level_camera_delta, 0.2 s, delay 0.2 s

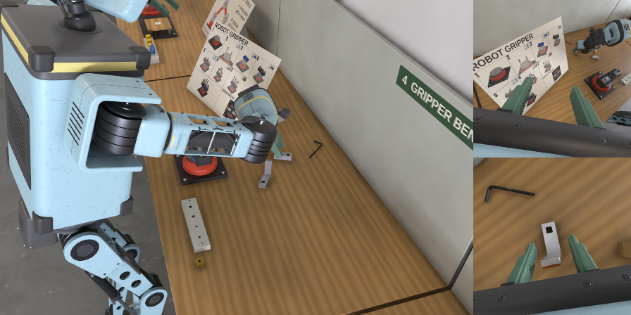R 148 901 1166, 46 88 -9, -18 0 -98, 50. L -229 569 1539, 75 57 -33, -41 0 -91, 60. Base. Camera 938, 0 63 78, 100 -1 0

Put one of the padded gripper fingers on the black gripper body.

R507518499 L500500500500500500500
